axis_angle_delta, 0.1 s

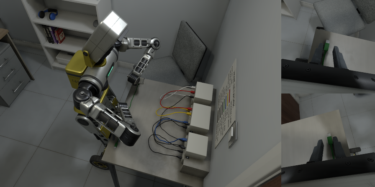R 203 -226 58, 0 -64 -77, -100 0 -1, 27. L 196 281 59, 0 64 -77, 100 0 0, 27. Base. Camera 493 -754 1285, -16 59 -79, 96 28 1

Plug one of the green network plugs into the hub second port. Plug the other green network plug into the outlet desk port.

right position: -0.1 -0.5 -1.5
left position: 0.0 0.4 -1.0
base: 0.0 0.0 0.0
